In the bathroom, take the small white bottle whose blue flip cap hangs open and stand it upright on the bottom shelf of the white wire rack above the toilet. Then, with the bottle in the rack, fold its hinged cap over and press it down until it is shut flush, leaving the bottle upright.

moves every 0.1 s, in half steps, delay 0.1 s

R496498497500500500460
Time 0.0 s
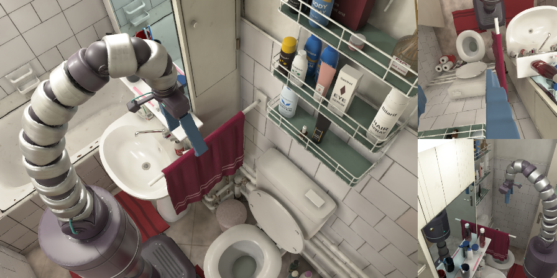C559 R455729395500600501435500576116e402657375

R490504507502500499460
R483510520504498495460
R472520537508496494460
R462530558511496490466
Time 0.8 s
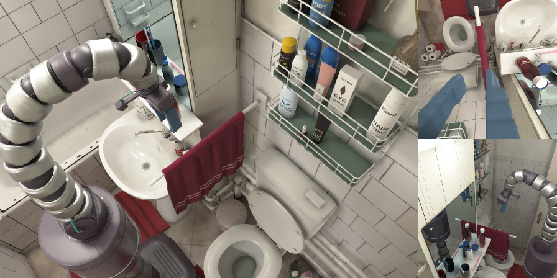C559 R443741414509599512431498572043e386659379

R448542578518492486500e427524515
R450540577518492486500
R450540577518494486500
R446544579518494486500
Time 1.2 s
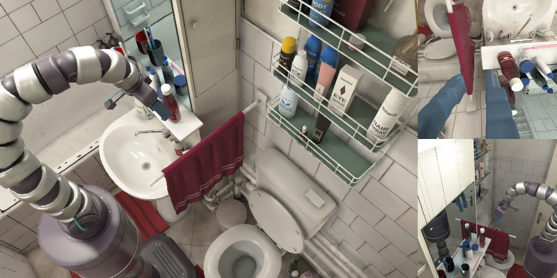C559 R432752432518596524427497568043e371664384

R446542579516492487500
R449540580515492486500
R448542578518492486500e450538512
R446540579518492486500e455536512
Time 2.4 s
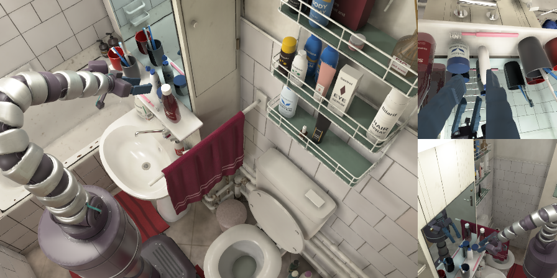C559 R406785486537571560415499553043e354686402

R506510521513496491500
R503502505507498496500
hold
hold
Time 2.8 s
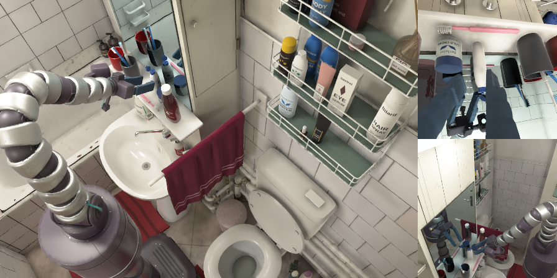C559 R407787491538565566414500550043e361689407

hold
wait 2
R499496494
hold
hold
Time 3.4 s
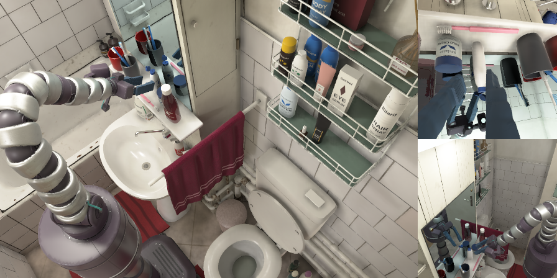C559 R407787491539565566414500550043e362689407

R501496497
hold
R501498497
R505504509
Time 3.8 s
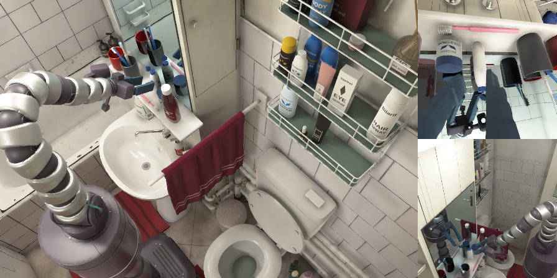C559 R407787491539565566414500550043e362689407

R512512523502500499500e524512530
R519520537e535518543
R525522541e538522548
R525516535e534518536
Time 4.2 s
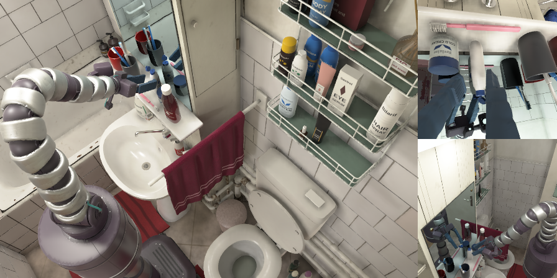C559 R410791498539565566414500551043e367693416

R520508526
R518506518
R517504511
R512502505
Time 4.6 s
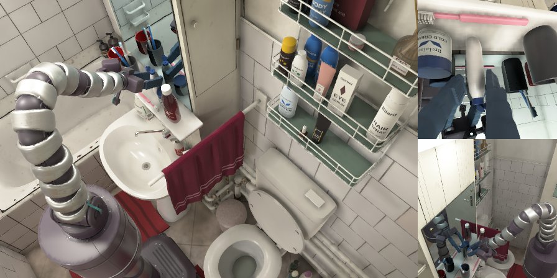C559 R414794503539564566414500551043e370695420

hold
hold
R498494496
hold
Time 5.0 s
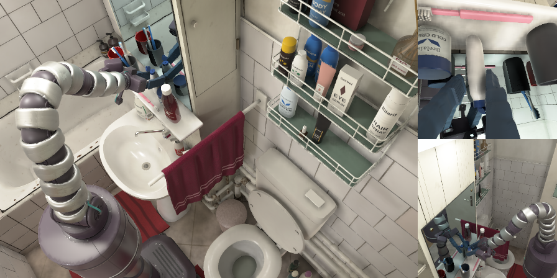C559 R416795504539564566414500551043e373696421

hold
R501496497500500500460
R501496497500500500460
R500496496500500500460
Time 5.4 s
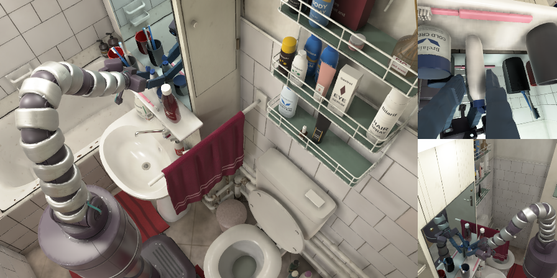C559 R416795505539564566414500551043e373696421

hold
hold
R501496497500500500460
R501498497500500500470
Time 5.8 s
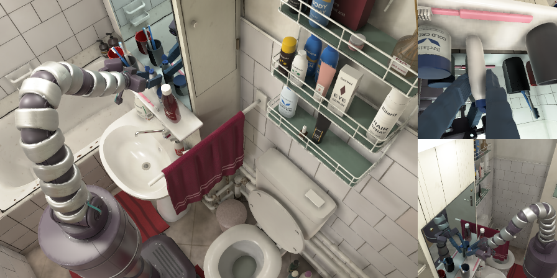C559 R416795505539564566414500551029e372695421

hold
R498496496
hold
R497488495
R496470493
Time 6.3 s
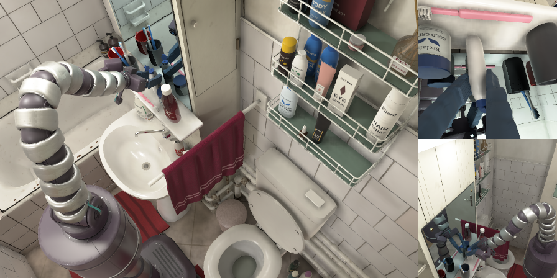C559 R415795505539564566414500551029e372696421

R497448490
R495430487500502500500
R495412487500504500500
R495396489500504500500
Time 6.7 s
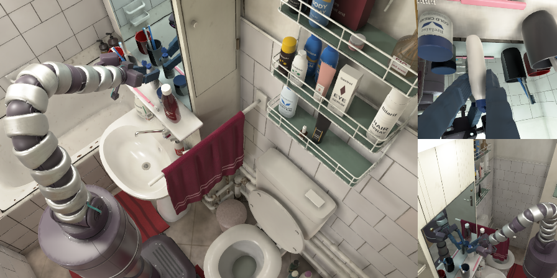C559 R415783503539564566414500551029e366691416

R495392487500504500500
R498390483501504502500e443482459
R502390479501506502500e451484462
R510394468500506500500
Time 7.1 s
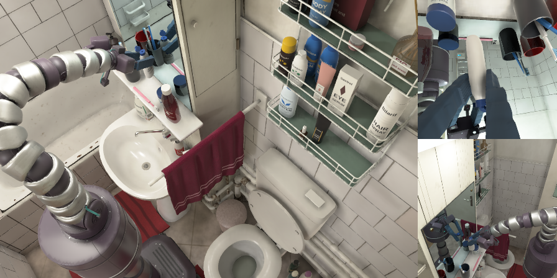C559 R414760500541564564416499554029e351685407

R525406451500506500500
R540418434500506500500
R550438423500508500500
R559454413500508500500
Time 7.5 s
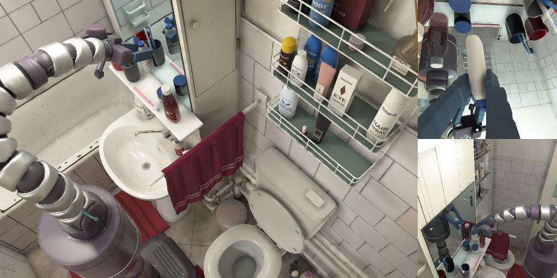C559 R420741489544564563418499558029e348678397

R563466412499510498500
R565472413497510499500e516482460
R565472413497510499500
R570478412497510499500
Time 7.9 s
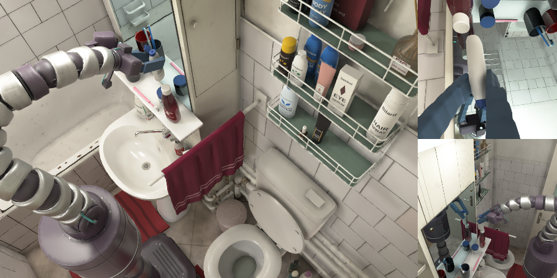C559 R433734470547564561421499562029e354671384

R573484415497510499500
R577488413499510498500
R575490414499512498500
R576494416497512499500e533492472
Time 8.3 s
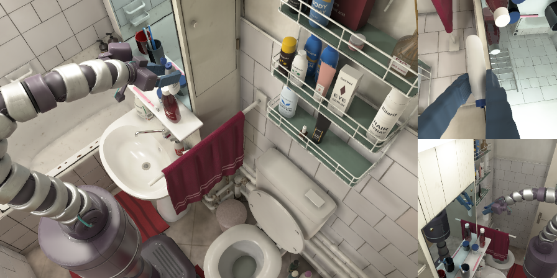C559 R449731452550564558425499566029e364666373

R576496420497510499500e541492475
R579500421499510498500e547494469
R583500421499510498500e551496467
R582500424499510498500e552498469
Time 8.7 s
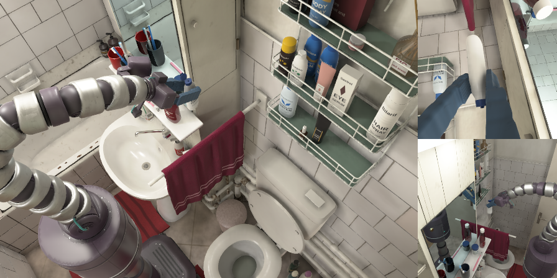C559 R466731435554564555429499571029e374664364

R583500426501508497500e555500467
R582500428503508496500
R584502432500508496500
R587500433500508496500
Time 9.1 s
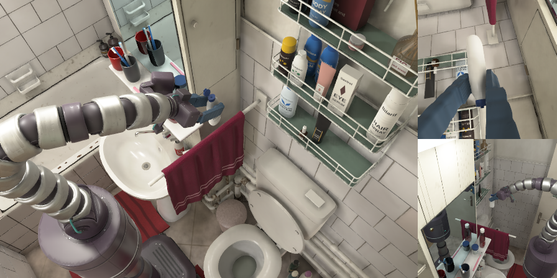C559 R485732419557563553432499574029e387664355

R589498436502508495500
R590498438504508494500
R589498441505506493500
R590496438504506494500
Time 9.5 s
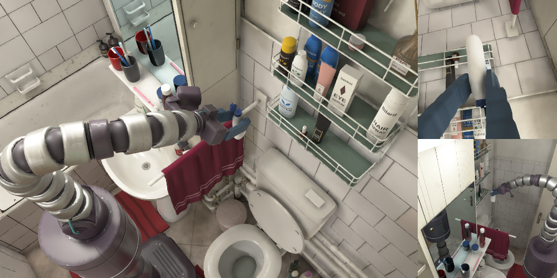C559 R505732405560561552435499576029e402667347

R592496439503508492500e563522470
R592498439504508491500e562524472
R591496440504508491500e564528472
R591496440504508494500e564532472
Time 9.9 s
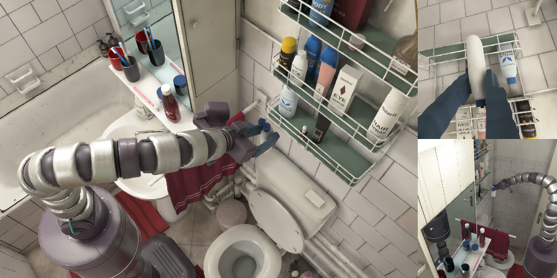C559 R525732392564557552438499578029e418672339

R590496443503506492500e563534474
R590496443504508491500
R587496442504508491500
R578498446503506492500
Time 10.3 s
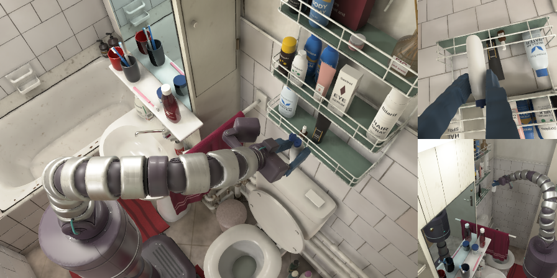C559 R546732379567554551440498580029e433679333

R568496456503506492500
R547498469502506495500
R523494484502506495500
R507494492
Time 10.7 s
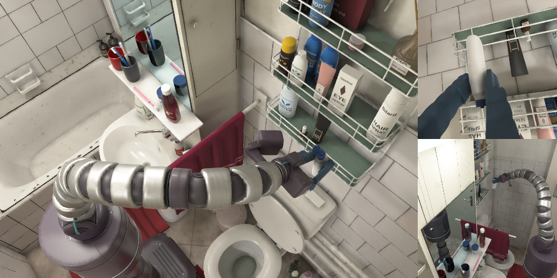C559 R560733370571550550443499582029e445687330

hold
hold
hold
R496496500
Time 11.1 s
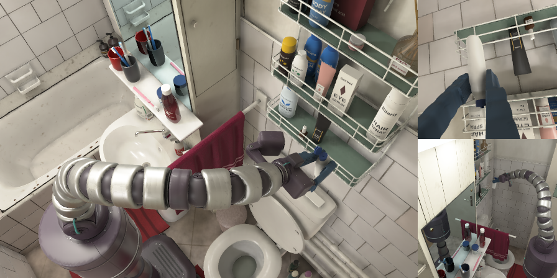C559 R560733370571550549443499582029e445687330

R495496503
R493494504
R492494502
hold
hold
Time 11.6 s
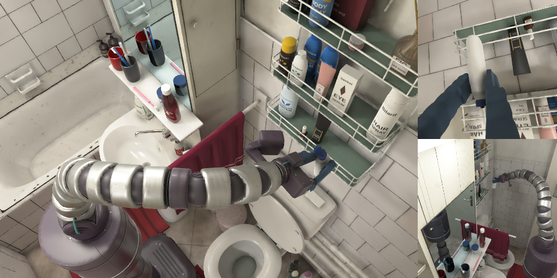C559 R559732370571550549443499582029e444686330

R496496502
R497494504502498499500
R501492506507496492500
R506490508514496484500
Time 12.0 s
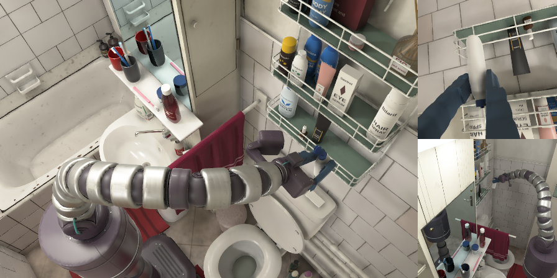C559 R559732370571550550443499582029e445687330

R511490512520494478500
R518490518519494477500
R533492528517496480500
R542496537512496485500
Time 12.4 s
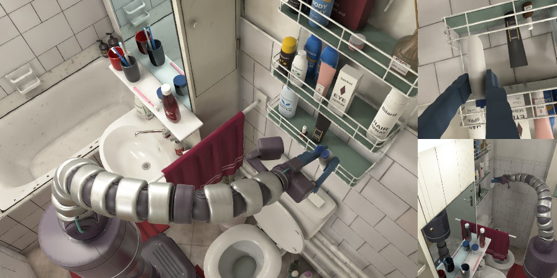C559 R563731373574533559439497579029e446698325

R547506543507500492500
R542514542501504497500e542524551
R532528535496504505500e539512545
R523542527492502511500
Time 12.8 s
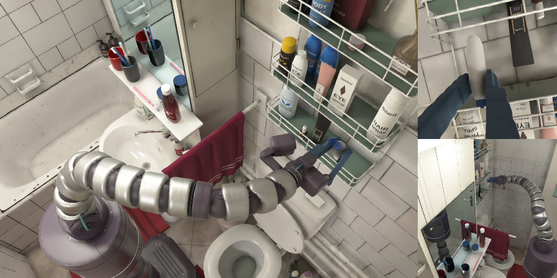C559 R575735382574526562437497577029e458708336

R518542522484500517500
R519538519478502523500
R515530517477502525500
R513526516479502524500e553510547
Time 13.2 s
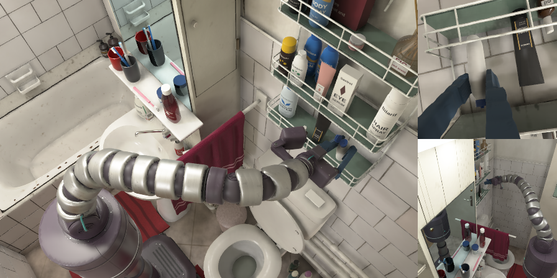C559 R579743386570542558437497578029e465708344

R509522513485502519500e546514528
R505516509490500512500e540526516
R505506504493500508500e544542511
R502512508492500511500e547558505
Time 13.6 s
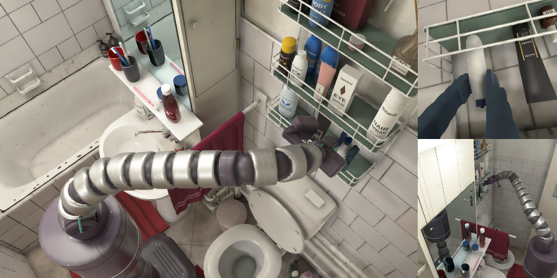C559 R583748389562559551438498579029e475710352

R500516509493498508500e545558488
R496524509496496506500e533556472
R492520506e524550476
R492514502504498500500
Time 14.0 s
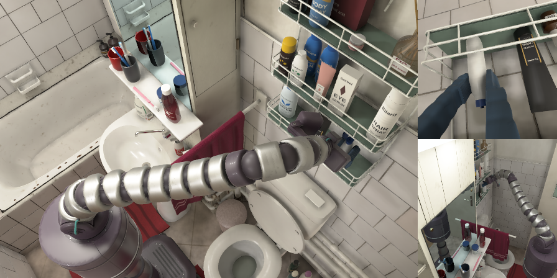C559 R584752390558567546439499579029e483720351

hold
R499506503
R497506499
hold
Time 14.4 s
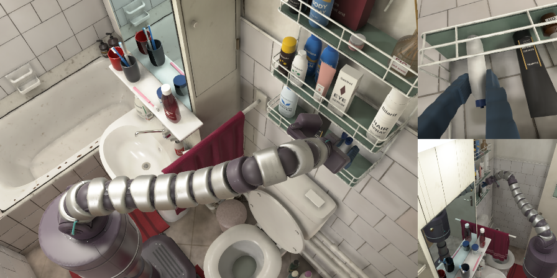C559 R583753390557566548437497578029e484723349

hold
R493504499
R493502499
hold
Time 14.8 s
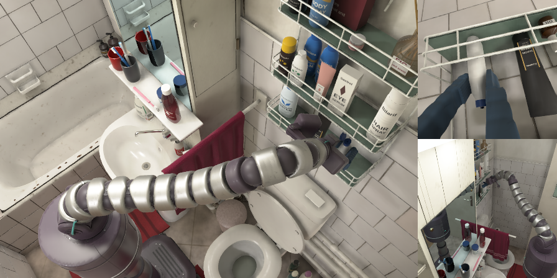C559 R583753390558566547439498579029e486728349

hold
R496502500
hold
R496502500501500502531
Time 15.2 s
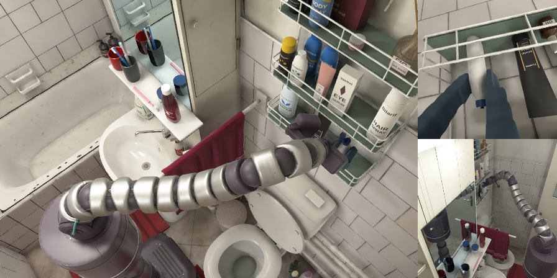C559 R583753390558566547439498579029e486730349

hold
hold
hold
R496494500
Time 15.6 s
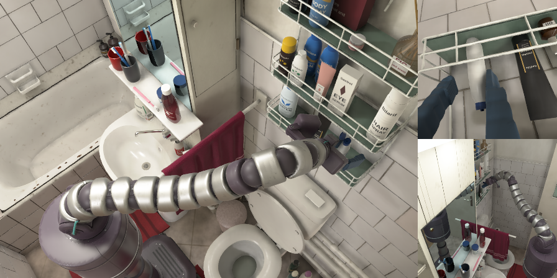C559 R583754390558567547439497579060e486730349

R492488506503498496500
R488482511507494492500
R487480509513488486500
R488478506519482481500
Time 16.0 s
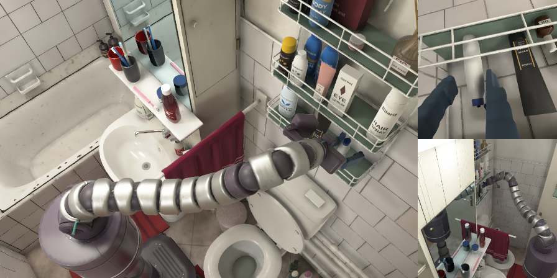C559 R581752392559562551436498577060e487734348

R488480506521480480500
R488478506522480477500
R486478507524478476500
R488472506524480476500
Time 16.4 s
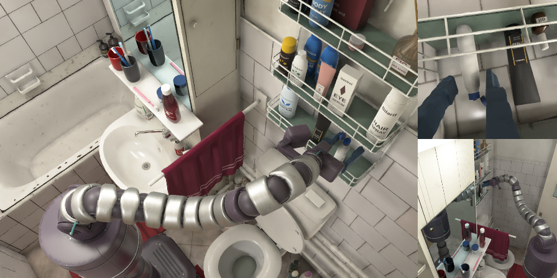C559 R580747393560542569425499566060e488752334

R492470506521484476500
R497464511519488472500
R502464508516494474500
R500472509514496479500
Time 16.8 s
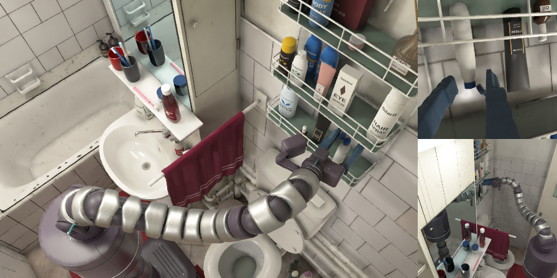C559 R580742395559524577420505559060e488759330

R500482504509500486500
hold
hold
hold
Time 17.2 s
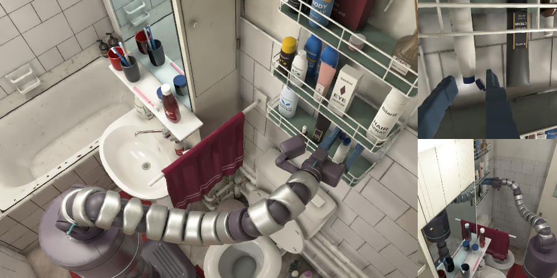C559 R580740395560516578420509559060e488765330

hold
R504492495506500508464
R512490492513502516500
R510488493515504521500
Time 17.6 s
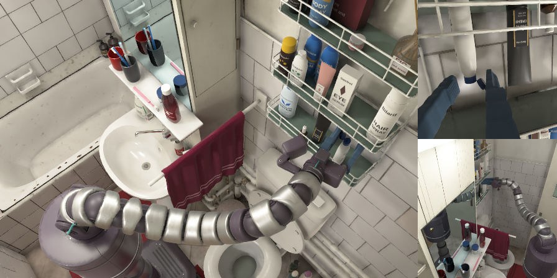C559 R582739395559515579420503559050e488764329

R506488495517506525500
R503488496519506528500
R503488496519508528500
R503486496520508526500
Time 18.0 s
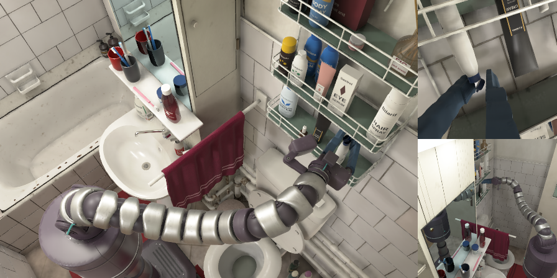C559 R584738394559516579424479561024e489758328

R501488497520506526500
R503490496520506526500
R503492496519506528500
R503494496519506528500
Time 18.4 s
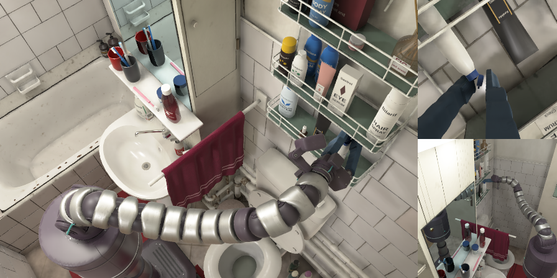C559 R585736393559515579433454559024e489755328

R502492495518506527500
R502492495518506527500
R503494496520506526500
R504496495521506528500
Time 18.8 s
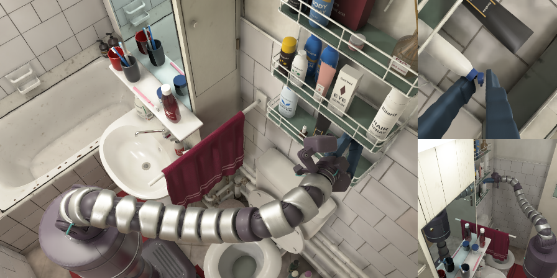C559 R587735391559516579448433552024e489751327

R504498495518506527500
R502496495514506522500
R500496496511506517500
R498494496507504510500
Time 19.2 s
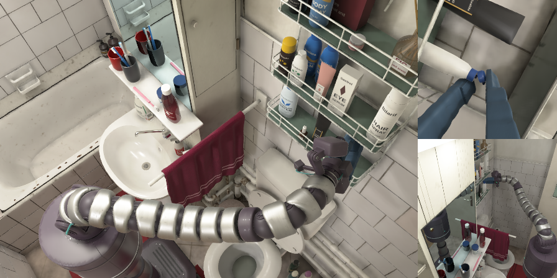C559 R589736391559516579463418544024e489748327

hold
hold
hold
R494496501
hold
